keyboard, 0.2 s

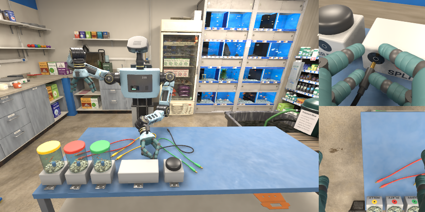R -484 246 928, 0 100 0, 100 0 5, 112, tips 19 -66 131, 19 66 131, -19 66 131, -19 -66 131. L -27 491 601, 33 37 -87, -94 3 -34, 15, tips 19 15 131, 19 -16 131, -19 -16 131, -19 4 124. Base. Camera 1411, 0 35 94, 100 -1 0

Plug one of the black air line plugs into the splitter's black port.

L> middle 0 -15 12 ring 0 2 3
